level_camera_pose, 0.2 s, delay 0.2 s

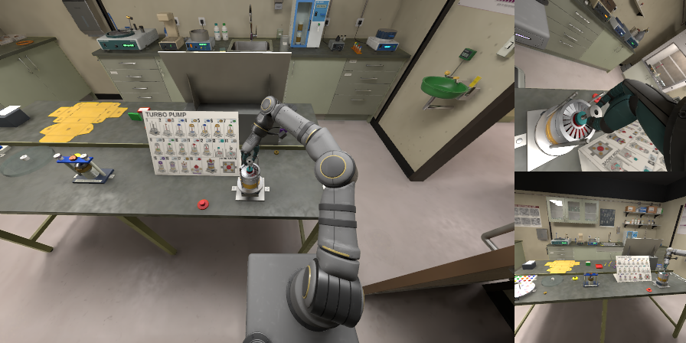R -30 495 468, -4 100 -3, -78 -5 -63, 12, tips 13 22 104, 13 55 105, 5 38 53. Base. Head 0 50. Camera 689, 0 77 64, 100 0 0
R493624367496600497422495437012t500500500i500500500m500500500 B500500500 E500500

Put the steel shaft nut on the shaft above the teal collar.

R492627367496600497422495437000t501514496i502486496
